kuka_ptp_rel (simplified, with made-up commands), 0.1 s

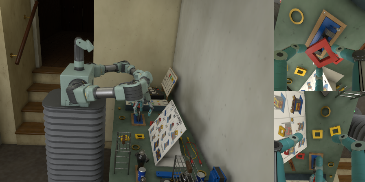R joints 107 30 -98 110 -109 104 72, 450 -107 1083, 0 0 -100, -89 45 0, 72, tips 0 -50 147, 35 20 147, -35 20 147. L joints 87 45 -87 115 -128 111 95, 448 203 997, 0 0 -100, 49 87 0, 66, tips 0 39 146, 34 -21 146, -38 -22 146. Torso joints 417. Base. Camera 288 -1503 1779, 8 93 -36, 100 -5 8

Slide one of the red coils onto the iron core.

R: PTP_REL {A1 0.40, A2 2.17, A3 -1.17, A4 0.68, A5 0.10, A6 -0.71, A7 -7.32}
R: GRIP(59.9)
R: SET_thumb({thumb_x 0.0, thumb_y 5.5, thumb_z 0.0})
R: SET_index({index_x -3.0, index_y -2.7, index_z 0.1})
R: SET_middle({middle_x 3.0, middle_y -2.7, middle_z 0.0})
L: PTP_REL {A1 0.26, A2 0.09, A3 -0.77, A4 -0.02, A5 0.81, A6 -1.06, A7 -5.23}
L: GRIP(50.9)
